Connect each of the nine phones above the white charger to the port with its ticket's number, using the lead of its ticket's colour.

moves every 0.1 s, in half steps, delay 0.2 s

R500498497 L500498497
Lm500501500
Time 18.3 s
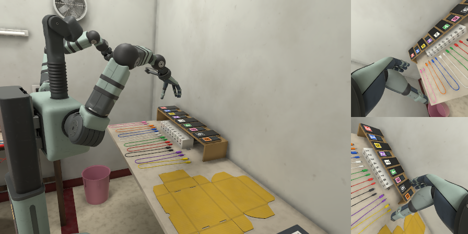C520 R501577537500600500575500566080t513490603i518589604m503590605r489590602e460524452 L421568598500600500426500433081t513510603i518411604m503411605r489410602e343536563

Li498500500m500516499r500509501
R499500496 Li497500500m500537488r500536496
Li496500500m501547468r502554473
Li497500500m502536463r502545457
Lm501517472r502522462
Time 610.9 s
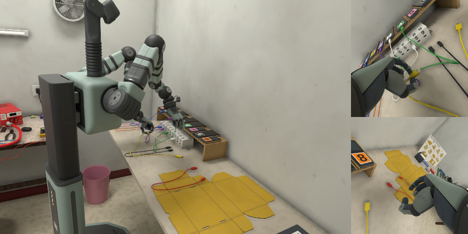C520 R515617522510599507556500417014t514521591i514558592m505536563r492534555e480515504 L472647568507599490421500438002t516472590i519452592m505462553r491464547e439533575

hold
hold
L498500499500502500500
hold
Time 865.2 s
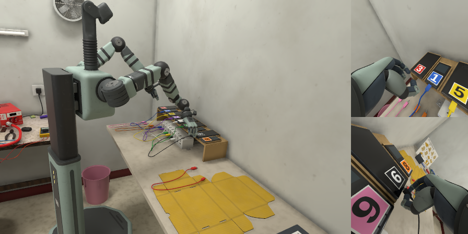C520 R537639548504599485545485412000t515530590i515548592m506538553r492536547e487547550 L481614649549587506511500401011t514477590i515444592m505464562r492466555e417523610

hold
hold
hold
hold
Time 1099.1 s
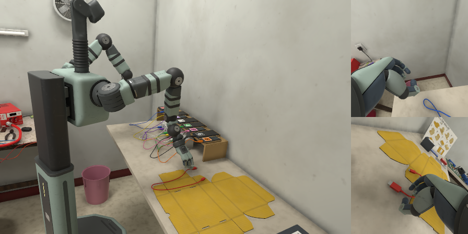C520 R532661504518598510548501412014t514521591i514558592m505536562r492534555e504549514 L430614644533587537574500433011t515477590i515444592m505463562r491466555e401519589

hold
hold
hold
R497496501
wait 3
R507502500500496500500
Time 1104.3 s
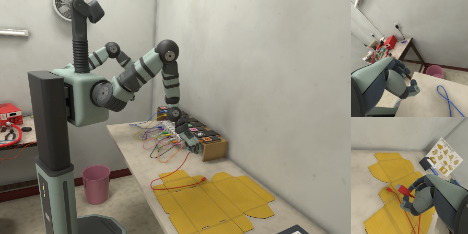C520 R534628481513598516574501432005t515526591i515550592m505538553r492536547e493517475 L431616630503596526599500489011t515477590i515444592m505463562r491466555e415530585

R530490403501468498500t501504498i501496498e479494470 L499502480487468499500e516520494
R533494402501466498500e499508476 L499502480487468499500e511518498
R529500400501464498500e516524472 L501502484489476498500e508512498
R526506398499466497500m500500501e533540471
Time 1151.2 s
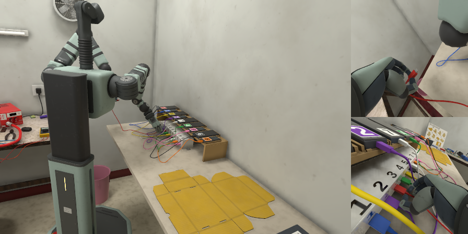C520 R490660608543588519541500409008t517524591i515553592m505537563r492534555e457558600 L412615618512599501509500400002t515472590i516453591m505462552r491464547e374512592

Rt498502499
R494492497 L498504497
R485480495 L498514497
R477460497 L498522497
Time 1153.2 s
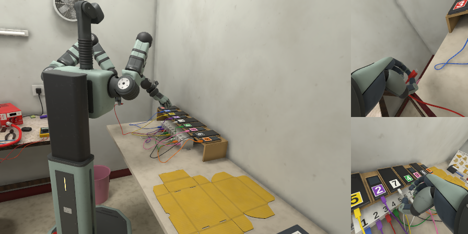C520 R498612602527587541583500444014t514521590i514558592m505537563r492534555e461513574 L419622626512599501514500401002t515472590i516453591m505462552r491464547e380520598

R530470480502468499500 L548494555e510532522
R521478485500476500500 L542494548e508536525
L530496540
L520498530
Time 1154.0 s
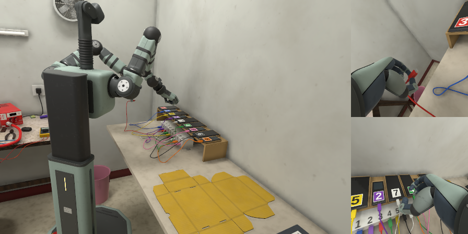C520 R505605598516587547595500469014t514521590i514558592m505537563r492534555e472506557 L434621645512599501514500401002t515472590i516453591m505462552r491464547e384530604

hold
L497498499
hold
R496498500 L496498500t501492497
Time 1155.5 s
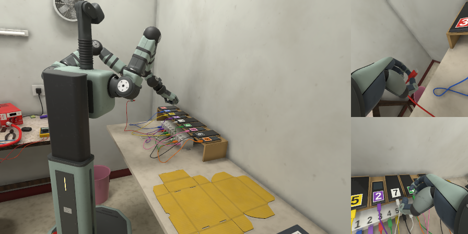C520 R505605598516587547595500468014t514521590i514558592m505537563r492534555e473506557 L434621645512599502514500401002t515472590i516453591m505462552r491464547e384530604

L485500502502498499500 B500500493
L483500503502496499500 B500499492
L481498504500496500500 B500499491
R497500499 L480498505500496500500 B500500490
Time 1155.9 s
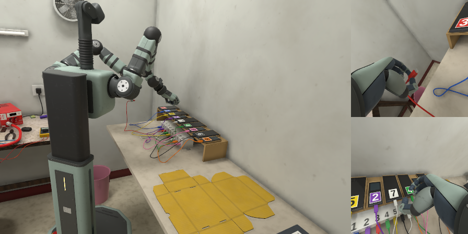C520 R507605596517587547594500466014t514521590i514558592m505537563r492534555e473506555 L434621645512599502514500401002t515472590i516453591m505462552r491464547e384529605

L477498505500494500500 B500500488
L473498506500494500500 B500499487
L473498506500494500500 B500499486
L473498506500494500500 B500500485
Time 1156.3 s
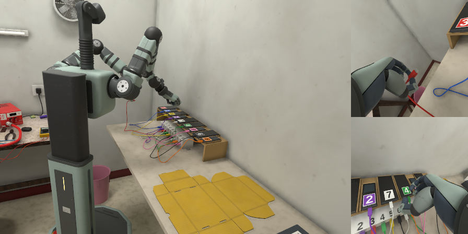C520 R509606592518587546593500463014t514521590i514558592m505537563r492534555e474506553 L434621645512599502514500401002t515472590i516453591m505462552r491464547e385528606

L470498509500494500500 B500500484
L467498509500494500500 B500499483
L464498508500494500500 B500499482
L466498511500492500500 B500499482
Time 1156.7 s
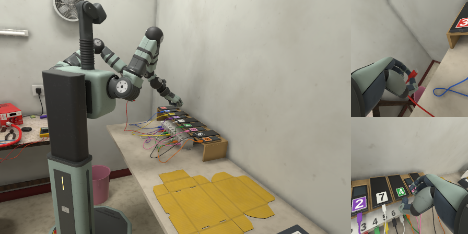C520 R513606586521587545591500459014t514521590i514558592m505537563r492534555e476506549 L434621645512599502514500401002t515472590i516453591m505462552r491464547e385527608

L464498509500492500500 B500499481
L462500510500492500500 B500499480
L460500511500492500500 B500499479
L459498511500492500500 B500499478
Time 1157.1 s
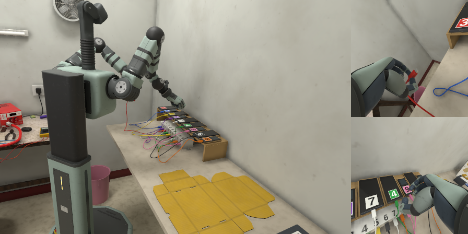C520 R516606579523587544589500454014t514521590i514558592m505537563r492534555e477506544 L434620645512599502514500401002t515472590i516453591m505462552r491464547e387526610

L458498512500490500500 B500499478
L457498512500490500500 B500499478
L457498512500490500500 B500499477
L456498512500490500500 B500499476
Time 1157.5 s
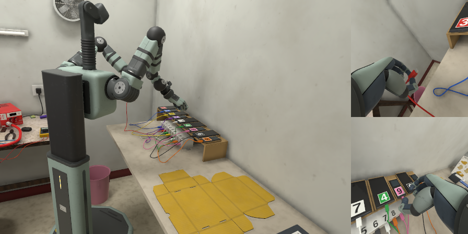C520 R520606572526587543586500449014t514521590i514558592m505537563r492534555e479506538 L434621645512599502514500401002t515472590i516453591m505462552r491464547e388525613

L456498513500490500500 B500499476
L455500512500492500500 B500499476
L455500513500492500500e472500518 B500499476
L455498514500490500500e473500518 B500499476
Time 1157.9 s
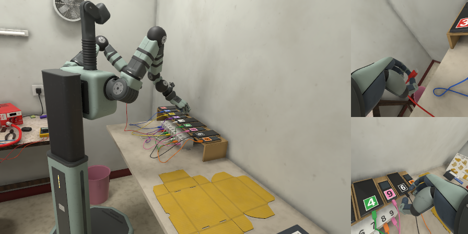C520 R524606561529587541581500442014t514521590i514558592m505537563r492534555e480506532 L434620645512599502514500401002t515472590i516453591m505462552r491464547e390523615

L454498513500490500500 B500499475
L456498512500490500500 B500500475
L454498512500490500500 B500499475
L455500513500490500500 B500499476
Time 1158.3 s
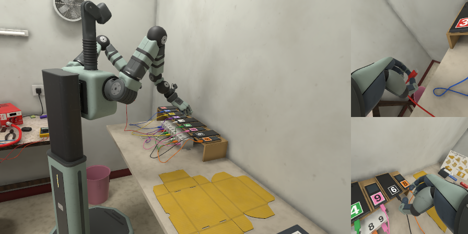C520 R526606552532587538577500437014t514521590i514558592m505537563r492534555e481506525 L434621645512599501514500401002t515472590i516453591m505462552r491464547e391522618

L456500512500490500500 B500499476
L457498511500490500500 B500499476
L458498512500490500500 B500499476
L458498513502490501500 B500499477
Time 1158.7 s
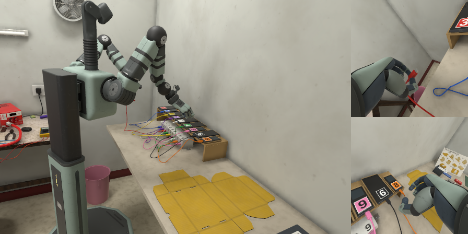C520 R528606542535587536572500431014t514521590i514558592m505537563r492534555e481506518 L434621645512599501514500401002t515472590i516453591m505462552r491464547e393521621

L458498511502492501500 B500499478
L458498512500492500500 B500499478
L461500512500492500500 B500499478
L462500511500492500500 B500499479
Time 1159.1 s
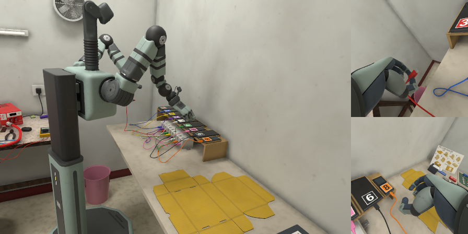C520 R529606532537587533567500426014t514521590i514558592m505537563r492534555e481506512 L434620645512599502514500401002t515472590i516453591m505462552r491464547e395520622

L463498510501492498500 B500499480
L463498510500492500500e475504514 B500500481
L466498510500492500500 B500500481
L466500510500492500500 B500499482
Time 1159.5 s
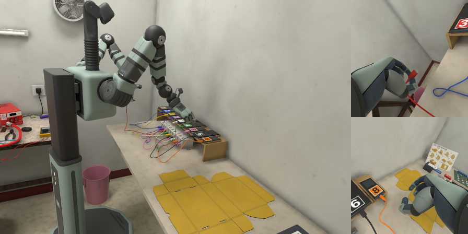C520 R530606521539587531562500421014t514521590i514558592m505537563r492534555e480506506 L434620645512599502514500401002t515472590i516453591m505462552r491464547e397520624

L469500510500492500500 B500499483
L473498507500494500500 B500499484
L473498506500494500500 B500499485
L474498506500494500500 B500500486
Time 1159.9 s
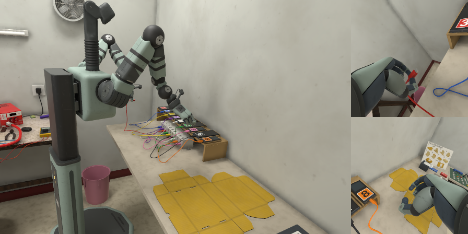C520 R530605514541587528557500418014t514521590i514558592m505537563r492534555e479506501 L435621645512599502514500401002t515472590i516453591m505462552r491464547e398520626

L475498507500496500500 B500500487
L476500506500496500500 B500500488
L479500505500496500500 B500499489
L483498505500496500500 B500499491
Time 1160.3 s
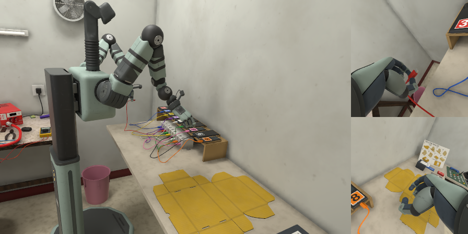C520 R529605508542587527554500416014t514521590i514558592m505537563r492534555e478506497 L435620645512599501513500401002t515472590i516453591m505462552r491464547e398520627

L486498503500496500500 B500500492
L487498502 B500500493
L486500504502498501500 B500500494
L489500502 B500500495
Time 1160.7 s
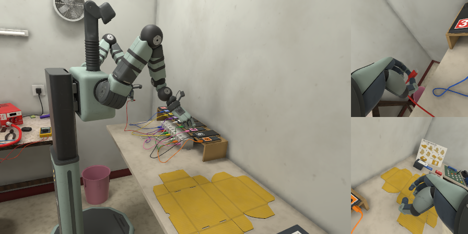C520 R529606504543587526551500414014t514521590i514558592m505537563r492534555e478506494 L435620645512599501514500401002t515472590i516453591m505462552r491464547e399520628

L494498500500498500500
L496498501 B500500498
hold
hold
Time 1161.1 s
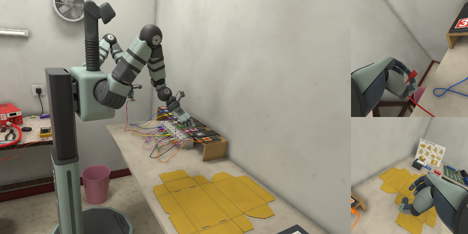C520 R529605503543587525550500414014t514521590i514558592m505537563r492534555e477506493 L435621645512599502514500401002t515472590i516453591m505462552r491464547e400520628

hold
L510506501500498500500
L525514506501496503500
L541522511501494504500
L552528515501492504500
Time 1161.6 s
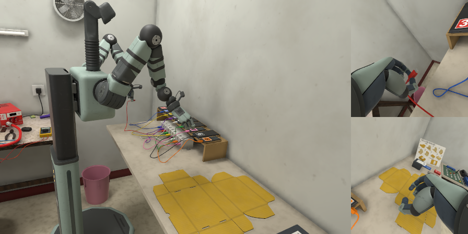C520 R529605502543587525550500413014t514521590i514558592m505537563r492534555e477506493 L436621645512599502514500401002t515472590i516453591m505462552r491464547e401520628

L565536519501490503500
L573540522501488504500
L576540525501488504500
L575536527503488505500
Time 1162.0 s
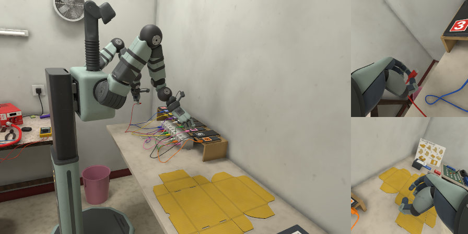C520 R529605502543587525550500413014t514521590i514558592m505537563r492534555e477506493 L447628649509600503520501402002t515472590i516453591m505462552r491464547e414526627

L572528526503490505500
L563518525501494503500
L551508523500496500500
L541500522
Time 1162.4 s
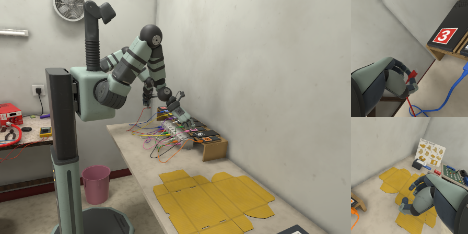C520 R529606502543587525550500413014t514521590i514558592m505537563r492534555e477506493 L464636655504600504529503404002t515472590i516453591m505462552r491464547e430538622

L529498516
L520498511
L509498505
hold
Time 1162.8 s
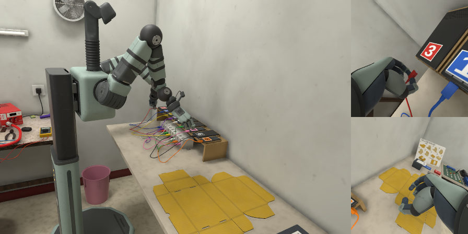C520 R529605502543587525550500413014t514521590i514558592m505537563r492534555e477506493 L473637660503600504531503405002t515472590i516453591m505462552r491464547e435544619

hold
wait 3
L499498497
hold
hold
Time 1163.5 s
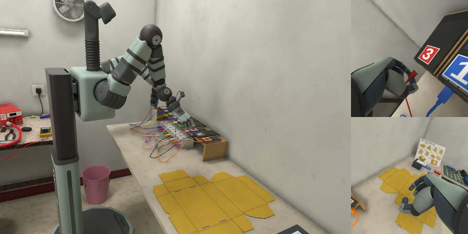C520 R529605502543587525550500413014t514521590i514558592m505537563r492534555e477506493 L475637661503600504530503405002t515472590i516453591m505462552r491464547e436544619

hold
L499502502504496506500t499492497
L503504505506490513500
L504506506508488515500
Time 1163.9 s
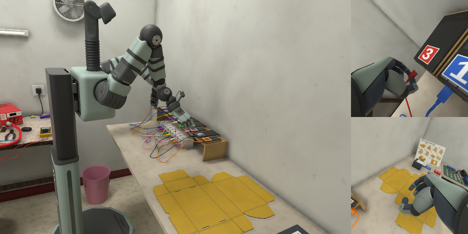C520 R529605502543587525550500413014t514521590i514558592m505537563r492534555e477506493 L475637661503600505531504405002t515472590i516453591m505462552r491464547e436544618

L505506504508490513500
L503502503506494508500
L503500503501498503500
hold
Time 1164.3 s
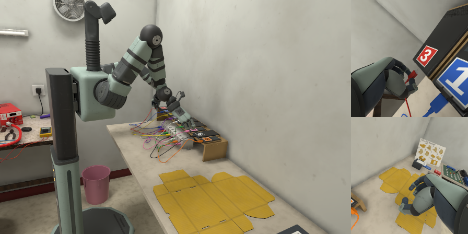C520 R529606502543587525550500413014t514521590i514558592m505537563r492534555e477506493 L476638662492599510537512408002t513472590i516453591m505462552r491464547e443552612

hold
hold
hold
L498498499500494500500t501492497
L497500501498488499500
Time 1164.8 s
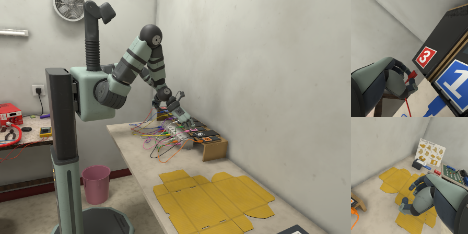C520 R529605502543587525550500413014t514521590i514558592m505537563r492534555e477506493 L477638662492599510538513408002t513472590i516453591m505462552r491464547e444554611

L497500501497486501500
L498498499500488500500
L498498499500494500500
L498498499500498500500
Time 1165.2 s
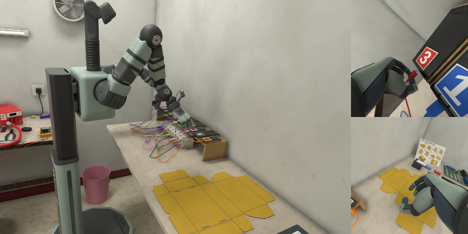C520 R529606502543587525550500413014t514521590i514558592m505537563r492534555e477506493 L477638663491599509544512411002t514472590i516453591m505462552r491464547e445557610

hold
hold
hold
hold
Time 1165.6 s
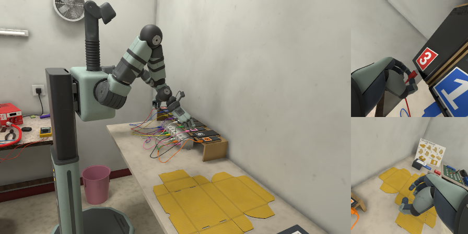C520 R529606502543587525550500413014t514521590i514558592m505537563r492534555e477506493 L477638663490599508547512412002t514472590i516453591m505462552r491464547e446559609

L497500501
hold
L500500500
hold
L499498502t502492498
L501498503
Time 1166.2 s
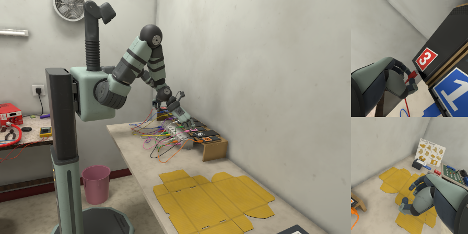C520 R529605502543587525550500413014t514521590i514558592m505537563r492534555e477506493 L477639663490599508547512412002t514472590i516453591m505462552r491464547e446559609

hold
L496498499
Lt502491496i502510493
hold
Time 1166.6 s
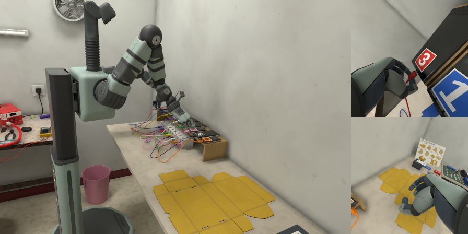C520 R529605502543587525550500413014t514521590i514558592m505537563r492534555e477506493 L478639663490599508547512412002t514472591i516453591m505462552r491464547e447560608

hold
hold
hold
hold
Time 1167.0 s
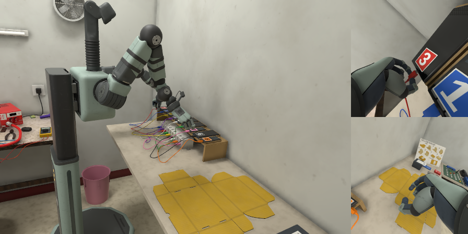C520 R529605502543587525550500413014t514521590i514558592m505537563r492534555e477506493 L477639663490599508547512412002t514472591i518453591m505462552r491464547e446560609

hold
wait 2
L498498499498494499500
L499498497496488499500t504486493i501514489m500500501
L501498498495488496500t504482490i501518486
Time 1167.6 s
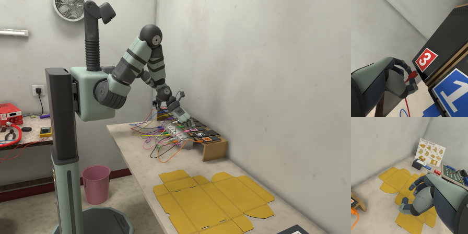C520 R529605502543587525550500413014t514521590i514558592m505537563r492534555e477506493 L477639663490599508547512412002t514472590i518453591m505462552r491464547e446560609

L501498498497488497500t504481490i502518486e509518484
L497498501496488499500i504518486
L500498500498490499500
Lm500500499
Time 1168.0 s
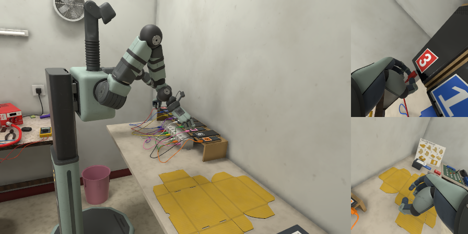C520 R529605502543587525550500413014t514521590i514558592m505537563r492534555e477506493 L478639663491600505554509417001t514471590i516453591m505462553r491464547e448563607

hold
hold
hold
L497498501
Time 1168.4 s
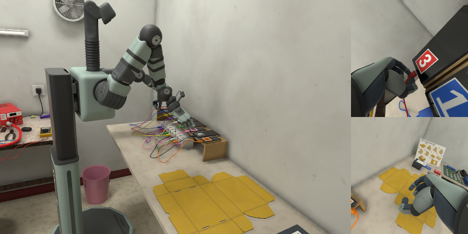C520 R529605502543587525550500413014t514521590i514558592m505537563r492534555e477506493 L478639662491600504558508419001t514471590i515452592m505462553r491464547e448566605

L497498501502504501500
L497498503507508504500e504488487
L497498503513512506500
L497498503515514507500
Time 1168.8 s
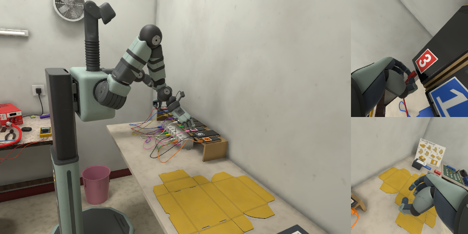C520 R529605502543587525550500413014t514521590i514558592m505537563r492534555e477506493 L478639662491599505556509418001t514471590i515452592m505462552r491464547e448565605

L499498502511510504500
L499498502506504502500
L499498502502502501500
hold
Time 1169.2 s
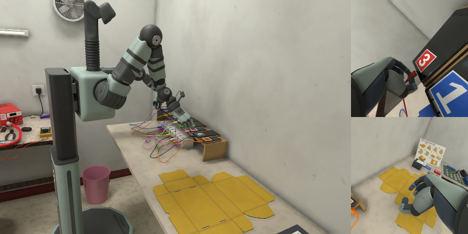C520 R529606502543587525550500413014t514521590i514558592m505537563r492534555e477506493 L478638663488598514549519415001t514471589i515452592m505462552r491464547e449563603

Lt505483492i505519485
L499498502502500501500t506479489i506521481
L499498502504502501500t506478488i506522480
L501498503504500501500
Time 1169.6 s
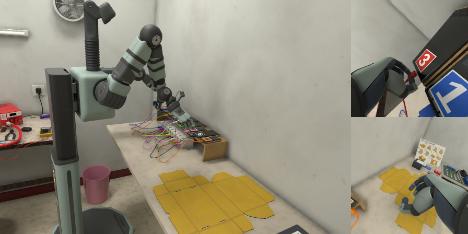C520 R529605502543587525550500413014t514521590i514558592m505537563r492534555e477506493 L478638663487598515548519415001t514471590i515452592m505462552r491464547e449563602

L501498503504496501500
L503498503504496501500
hold
L501498504498500499500
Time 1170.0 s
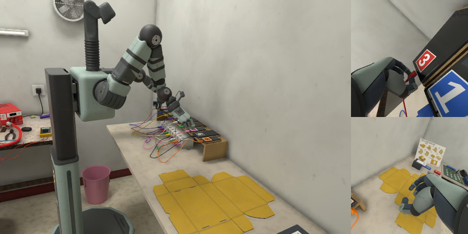C520 R529605502543587525550500413014t514521590i514558592m505537563r492534555e477506493 L478638663486597517549522416000t514470590i515452592m505462552r491464547e450565601

hold
hold
L501498504500506500500
L503498505501510498500
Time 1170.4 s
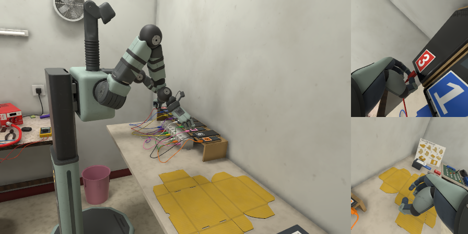C520 R529605502543587525550500413014t514521590i514558592m505537563r492534555e477506493 L478638663486598517549522416000t514470590i515452592m505462552r491464547e450566601

L503496505501510498500
L503496503500508500500
L505498504
L505498504
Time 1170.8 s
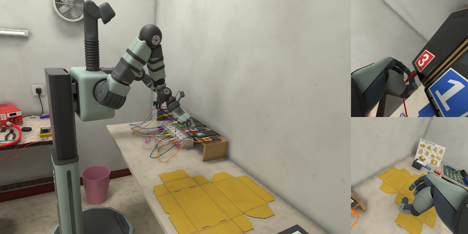C520 R529605502543587525550500413014t514521590i514558592m505537563r492534555e477506493 L478638663487598518544522413000t514470590i515452592m505462552r491464547e450563602

hold
hold
hold
Li506522479
